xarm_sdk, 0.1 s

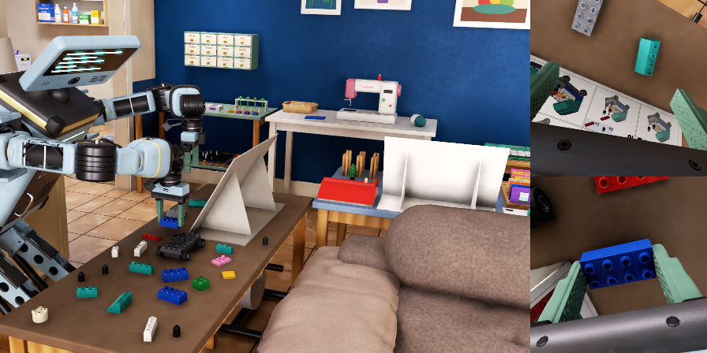R 513 -60 43, 1 0 -100, -96 29 -1, 62. L 529 151 168, 0 0 -100, 0 100 0, 110. Base. Camera 946 -1624 655, -9 96 -28, 99 10 4
right.set_servo_cartesian([512.6, -59.5, 42.8, -179.5, 0.4, -107.1])
right.set_gripper_position(482)
left.set_servo_cartesian([529.1, 151.1, 167.8, -179.9, 0.1, -179.9])
left.set_gripper_position(850)
base.move(0.0, 0.0, 0.0)

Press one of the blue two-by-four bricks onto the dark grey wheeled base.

right.set_servo_cartesian([519.5, -84.5, 72.4, -179.5, 0.4, -106.3])
right.set_gripper_position(409)
left.set_servo_cartesian([528.9, 151.1, 166.9, -180.0, 0.0, -179.9])
